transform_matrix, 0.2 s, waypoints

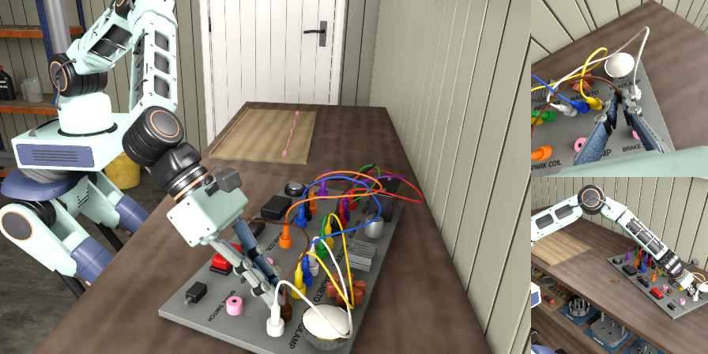R 569 -538 55, 64 -23 -73, -35 -94 -1, 10. Base. Camera 600 -1015 446, -8 91 -40, 100 9 0
matrix: 0.685 -0.347 0.641 0.569 -0.263 -0.938 -0.227 -0.538 0.680 -0.013 -0.734 0.055; gripper: 0.010
base: 0.000 0.000 0.000

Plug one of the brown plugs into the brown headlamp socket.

matrix: 0.710 -0.350 0.611 0.566 -0.275 -0.937 -0.217 -0.535 0.648 -0.014 -0.761 0.037; gripper: 0.000
